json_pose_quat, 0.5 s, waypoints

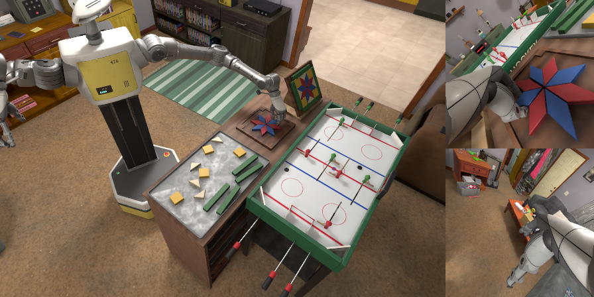R 376 -367 437, -1 0 -100, 91 -42 0, 104, tips 9 -10 133, 25 112 135, 7 113 135, -11 113 131. L 449 771 32, 2 0 -100, -100 0 -2, 14, tips 15 -29 134, 16 -72 136, 6 -47 81, -10 -43 71. Base. Camera 1293 -21 1129, -56 30 -77, 46 89 0
{"right": {"position": [0.376, -0.367, 0.437], "rotation": [0.001, -0.843, -0.538, 0.003], "gripper": 0.104, "thumb": [0.009, -0.010, 0.133], "index": [0.025, 0.112, 0.135], "middle": [0.007, 0.113, 0.135], "ring": [-0.011, 0.113, 0.131]}, "left": {"position": [0.449, 0.771, 0.032], "rotation": [0.007, -0.708, 0.706, -0.008], "gripper": 0.014, "thumb": [0.015, -0.029, 0.134], "index": [0.016, -0.072, 0.136], "middle": [0.006, -0.047, 0.081], "ring": [-0.010, -0.043, 0.071]}, "base": [0.000, 0.000, 0.000]}

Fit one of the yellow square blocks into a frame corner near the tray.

{"right": {"rotation": [0.002, -0.843, -0.538, 0.002]}, "left": {"position": [0.449, 0.772, 0.036], "rotation": [0.006, -0.708, 0.706, -0.008], "gripper": 0.023, "thumb": [0.014, -0.022, 0.134], "index": [0.016, -0.079, 0.136], "middle": [0.006, -0.047, 0.080]}}
